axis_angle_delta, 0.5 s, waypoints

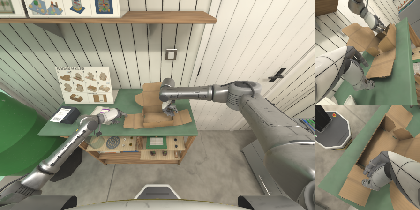R 605 -121 85, -1 -69 -72, -3 72 -69, 14, tips 16 35 134, 25 66 135, 7 66 135, -11 66 131. L 577 250 50, 36 -26 -90, -52 74 -42, 31, tips 13 -17 134, 16 -81 135, 7 -47 80, -10 -44 71. Base. Head 0 48. Camera 133 2 695, 67 0 -74, 0 -100 0

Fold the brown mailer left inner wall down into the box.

right position: -0.2 -0.1 -0.5; rotation: -0.63 0.78 0.01 0.6; gripper: 2.0; thumb: 0.0 0.0 0.0; index: 0.2 1.1 0.1; ring: -0.1 0.7 0.2
left position: 0.1 0.0 -1.3; rotation: 0.91 -0.09 0.41 0.1; gripper: 2.3; thumb: 0.1 -0.4 0.0; index: 0.0 0.2 0.0; middle: 0.0 0.0 0.0; ring: -0.1 0.0 0.0
